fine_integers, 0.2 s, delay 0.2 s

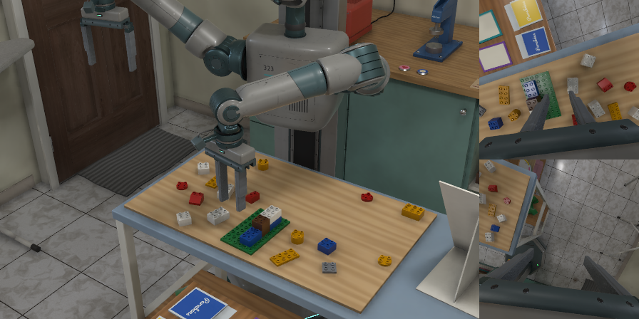R 421 -433 270, 0 0 -100, 0 -100 0, 128. L 687 64 82, 0 1 -100, -37 -93 -1, 50. Base. Camera 1887 648 1009, -78 -36 -52, -41 91 -3
42064,-43309,26963,-31391,-1,35,12800,68652,6418,8216,-30769,5961,16,5035,0,0,0

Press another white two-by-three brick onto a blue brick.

42059,-43218,26988,-31403,-3,16,12800,67968,1895,5416,-30500,7323,25,5036,-4,2,-4
